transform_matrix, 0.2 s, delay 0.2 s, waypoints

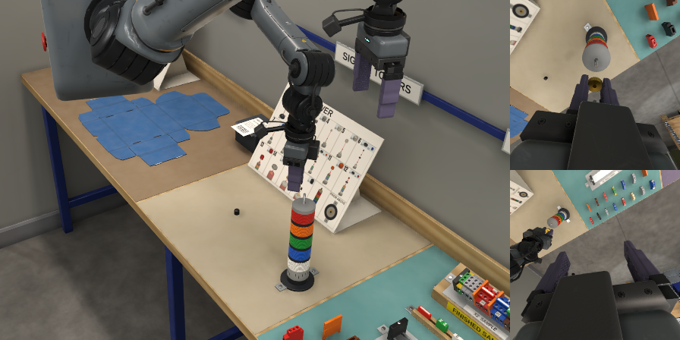R 446 -295 645, 0 0 -100, 0 -100 0, 94. L 409 -49 303, -1 1 -100, -52 -86 0, 23. Base. Camera -47 -1212 1160, 24 80 -55, 96 -28 3
right matrix: 1.000 -0.001 0.001 0.446 -0.001 -1.000 -0.001 -0.295 0.001 0.001 -1.000 0.645; gripper: 0.094
left matrix: 0.855 -0.518 -0.005 0.409 -0.518 -0.855 0.008 -0.049 -0.009 -0.004 -1.000 0.303; gripper: 0.023
base: 0.000 0.000 0.000

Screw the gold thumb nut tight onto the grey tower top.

right matrix: 1.000 -0.001 0.000 0.446 -0.001 -1.000 0.000 -0.295 0.000 0.000 -1.000 0.645
left matrix: 0.856 -0.517 0.002 0.430 -0.517 -0.856 -0.001 -0.058 0.003 0.000 -1.000 0.297; gripper: 0.013
base: 0.000 0.000 -0.001
